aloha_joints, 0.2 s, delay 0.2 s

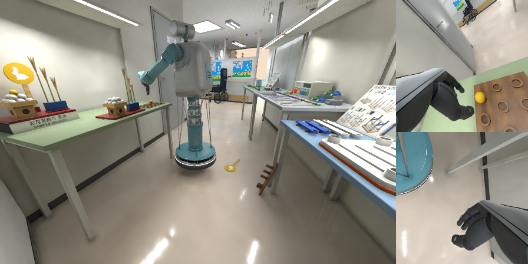R joints -21 19 -19 90 -20 -58 9, 153 -334 556, -39 -57 -72, 80 16 -57, 24, tips 15 27 124, 21 66 125, 4 66 126. L joints 57 10 -52 72 54 -65 -19, 556 -8 857, -1 0 -100, -48 88 0, 24, tips 15 -20 124, 15 -74 125, 7 -43 74. Torso joints 307. Base. Camera -538 1340 1036, 33 -87 -37, -94 -35 -1
[0.997, 0.172, -0.906, 1.259, 0.950, -1.130, -0.326, 0.25, 0.015, -0.020, 0.124, 0.015, -0.074, 0.125, 0.007, -0.043, 0.074, -0.375, 0.333, -0.338, 1.565, -0.348, -1.014, 0.149, 0.25, 0.015, 0.027, 0.124, 0.021, 0.066, 0.125, 0.004, 0.066, 0.126, 0.307, 0.000, 0.000, 0.000]

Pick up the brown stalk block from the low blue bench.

[0.964, 0.056, -0.940, 1.046, 0.919, -0.989, -0.415, 0.26, 0.015, -0.020, 0.124, 0.015, -0.074, 0.126, 0.007, -0.043, 0.075, -0.375, 0.333, -0.338, 1.565, -0.349, -1.014, 0.150, 0.25, 0.015, 0.027, 0.124, 0.021, 0.066, 0.125, 0.004, 0.066, 0.126, 0.307, 0.000, 0.000, 0.000]
